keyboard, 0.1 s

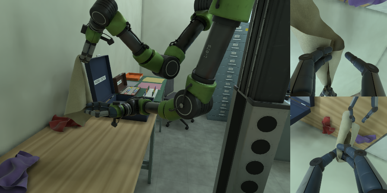R -251 97 776, -42 88 20, 23 32 -92, 0, tips 0 -2 145, 12 4 147, -12 4 147. L -232 312 738, -99 -6 -14, 14 0 -99, 31, tips 0 25 145, 12 -24 147, -12 -24 147. Base. Camera 1356, 1 31 95, 100 -5 0

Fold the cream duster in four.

R> r4 L> f1 s1 j2
